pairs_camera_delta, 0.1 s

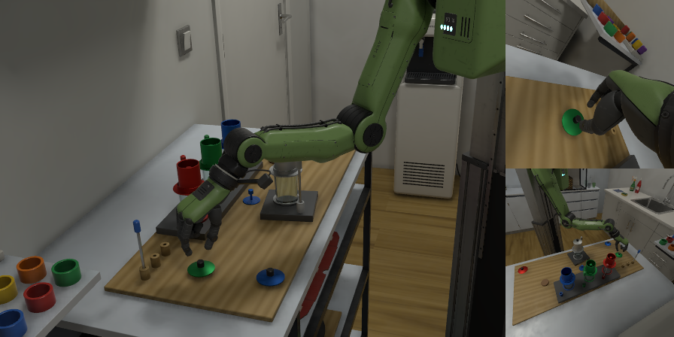R -110 158 1183, -8 89 45, -83 20 -53, 17, tips 15 25 125, 16 69 126, 7 44 74, -10 40 66. Base. Camera 709, -6 -90 -42

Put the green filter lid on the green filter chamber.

position x=+1 y=+11 z=+5 rotation rx=-0.1 ry=+0.0 rz=-0.1 grip=-1 thumb thumb_x=+0 thumb_y=+1 thumb_z=+0 index index_x=+0 index_y=+0 index_z=+0 middle middle_x=+0 middle_y=+0 middle_z=+0 ring ring_x=+0 ring_y=+0 ring_z=-1 | base forward=+0 left=+0 turn_left=+0.0
